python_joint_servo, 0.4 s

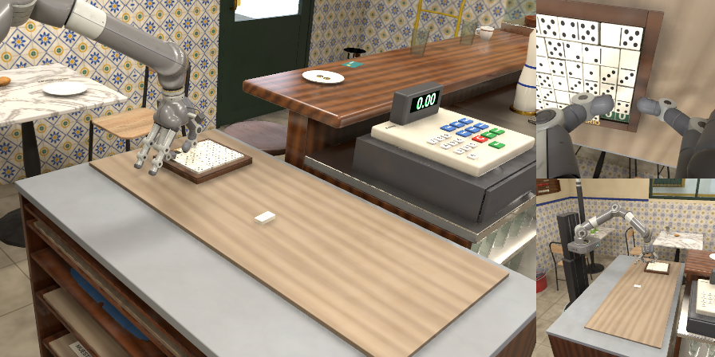R joints -51 59 -54 85 37 67 125, 692 196 61, 11 4 -99, -93 -34 -12, 29, tips 0 -27 158, 30 125 157, 0 25 160, -30 123 158. Torso joints 826. Base. Camera 80 -1200 738, 49 75 -44, 85 -52 7
arm.servo_j([-0.883, 1.030, -0.949, 1.480, 0.652, 1.178, 2.173])
arm.gripper.move(0.029)
arm.move_thumb(0.000, -0.027, 0.158)
arm.move_index(0.030, 0.125, 0.157)
arm.move_middle(0.000, 0.025, 0.160)
arm.move_ring(-0.030, 0.123, 0.158)
torso.move(0.826)
base.move(0.000, 0.000, 0.000)

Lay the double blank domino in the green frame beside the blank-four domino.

arm.servo_j([-0.665, 0.971, -0.845, 1.437, 0.489, 1.185, 1.679])
arm.gripper.move(0.031)
arm.move_thumb(0.000, -0.028, 0.158)
arm.move_index(0.030, 0.124, 0.157)
arm.move_middle(0.000, 0.026, 0.160)
arm.move_ring(-0.030, 0.125, 0.157)
